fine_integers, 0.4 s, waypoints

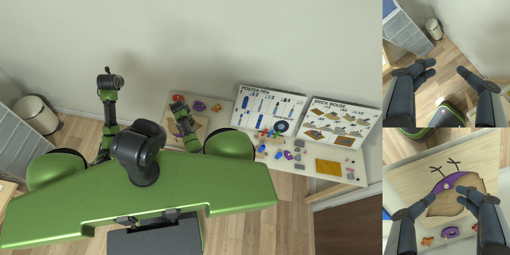R 536 -179 859, 6 10 -99, 54 83 12, 39, tips 0 -29 145, 12 27 147, -12 28 147. L 698 221 1157, 41 49 -77, 49 -83 -27, 39, tips 0 29 145, 12 -27 146, -12 -27 146. Base. Camera -128 -58 2176, 45 -11 -88, -16 -99 4
53638,-17909,85897,8873,29767,1768,3904,0,-2899,14498,1152,2662,14665,-1151,2767,14665,69770,22124,115655,-25517,-5672,-7533,3926,0,2887,14513,1151,-2749,14638,-1152,-2749,14638,0,0,0

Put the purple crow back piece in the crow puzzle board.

53142,-20398,92765,12253,25383,5159,3977,0,-2917,14493,1152,2717,14677,-1152,2780,14659,69689,22095,115713,-25499,-5668,-7550,3934,0,2904,14514,1152,-2748,14641,-1152,-2748,14641,8,7,2
